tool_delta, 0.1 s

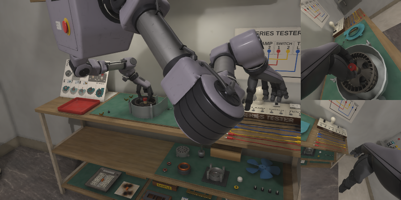R 323 333 722, 0 100 0, 82 0 57, 96, tips 15 -12 123, 26 105 124, 5 106 125, -16 106 122, -40 102 103. L -77 567 1393, 0 100 0, -98 0 18, 24, tips 15 -26 124, 22 -64 126, 5 -65 126, -11 -40 66, -27 -37 59. Base. Camera 667, -3 38 92, 100 8 0

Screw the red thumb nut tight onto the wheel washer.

R500500500t500500500i500500500m500500500r500500500 L498501500500500557484t501493499i500502500m500502499r500500499l500499499 B500500500
